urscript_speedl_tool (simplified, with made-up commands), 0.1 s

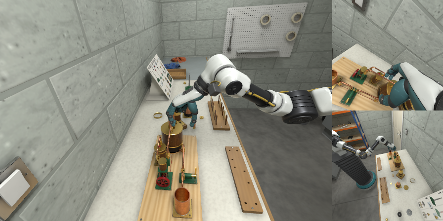R 39 347 478, -4 100 -3, -98 -3 19, 50, tips 15 14 125, 23 79 126, 6 79 125, -10 40 66, -21 39 60. Base. Camera 592, -3 52 85, 100 6 0

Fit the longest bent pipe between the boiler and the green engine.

speedl(in_tool([0.003, -0.167, -0.083, 0.00, 0.00, 0.00]), a=5)
rq_move(120)
set_thumb([0.000, 0.000, 0.000])
set_index([0.000, 0.000, 0.000])
set_middle([0.000, 0.000, 0.000])
set_ring([0.000, 0.000, 0.000])
set_little([0.000, 0.000, 0.000])
set_base([0.000, 0.000, 0.00])
